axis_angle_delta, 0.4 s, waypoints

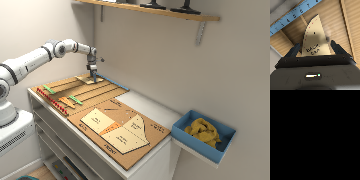R 822 -16 44, 5 -6 -100, -69 -73 1, 110. Base. Camera -355 -787 665, 85 28 -45, 36 -93 10

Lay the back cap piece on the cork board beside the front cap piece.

position: -0.2 0.3 -1.1; rotation: 0.08 -0.06 -1.00 0.5
